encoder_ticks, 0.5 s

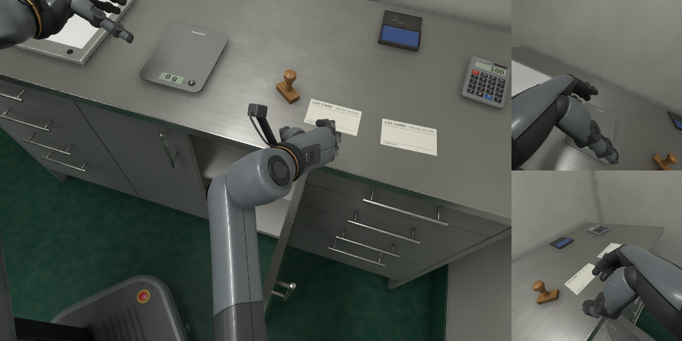R joints 56 34 -57 100 20 -58 117, 674 69 1020, 28 70 -66, 93 -36 1, 49, tips 17 14 123, 27 79 125, 6 79 124, -15 79 121. L joints -34 72 59 143 -132 82 -57, 446 384 1136, 81 -15 -57, -20 -98 -2, 96, tips 17 13 122, 29 -106 124, 6 -107 125, -18 -107 121. Torso joints 628. Camera 409 -226 1546, 23 43 -87, 89 -45 2
2680,2439,1401,3188,2279,1386,3381,49,17,14,123,27,79,125,6,79,124,-15,79,121,1666,2870,2715,3672,545,2977,1398,96,17,13,122,29,-106,124,6,-107,125,-18,-107,121,628

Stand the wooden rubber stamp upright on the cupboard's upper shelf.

2878,2262,1374,2900,2413,1399,3279,48,16,14,123,26,79,125,6,79,124,-15,79,121,1666,2870,2715,3673,545,2977,1398,96,17,13,122,29,-106,124,6,-107,125,-18,-107,121,628
